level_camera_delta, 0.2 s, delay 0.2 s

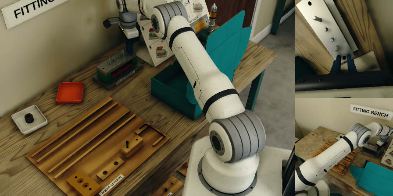R -75 970 1283, 0 100 1, -38 -1 93, 17. Base. Camera 1913, 0 70 71, 100 0 0

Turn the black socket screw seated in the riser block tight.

R501500500500496500483 B500500500
